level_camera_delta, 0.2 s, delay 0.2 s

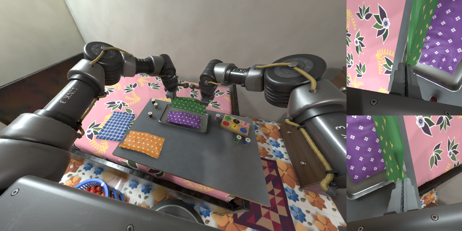R 195 476 566, 14 88 46, 26 -48 84, 2. L 8 477 625, 14 88 46, -26 48 -84, 2. Base. Head 12 47. Camera 1395, 0 73 68, 100 0 0

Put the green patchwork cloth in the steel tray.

R506529550502500500499 L507528548501500500498 B500500500
